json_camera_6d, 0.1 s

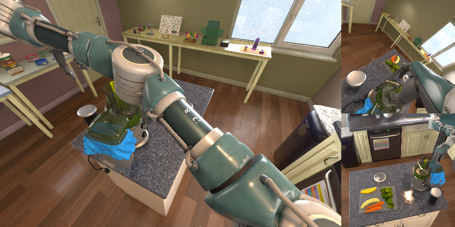R -350 -163 525, 1 66 75, 21 -74 64, 48, tips 15 15 125, 24 78 126, 6 78 125, -10 41 66, -21 39 60. Base. Head -28 45. Camera 724, 0 -71 -71
{"arm": {"position": [-0.350, -0.163, 0.525], "rotation": [-0.977, -0.152, 0.152, 0.214, -0.737, 0.641], "gripper": 0.048, "thumb": [0.015, 0.015, 0.125], "index": [0.024, 0.078, 0.126], "middle": [0.006, 0.078, 0.125], "ring": [-0.010, 0.041, 0.066], "little": [-0.021, 0.039, 0.060]}, "base": [0.000, 0.000, 0.000], "head": [-0.493, 0.784]}

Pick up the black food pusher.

{"arm": {"position": [-0.351, -0.163, 0.524], "rotation": [-0.977, -0.151, 0.152, 0.214, -0.737, 0.641], "gripper": 0.048, "thumb": [0.015, 0.015, 0.125], "index": [0.024, 0.078, 0.126], "middle": [0.006, 0.078, 0.125], "ring": [-0.010, 0.041, 0.065], "little": [-0.021, 0.039, 0.060]}, "base": [0.017, 0.054, -0.071], "head": [-0.494, 0.784]}
